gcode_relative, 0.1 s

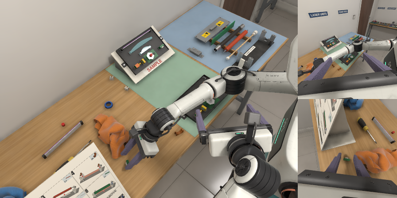R 560 235 59, 33 44 -83, 80 -60 0, 50. L 307 74 391, 44 -75 -50, -82 -56 13, 128. Base. Camera 267 499 963, 34 -49 -80, -84 -54 -2

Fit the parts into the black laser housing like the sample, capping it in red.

T1 G91 G1 X0.0 Y-0.1 Z-0.4
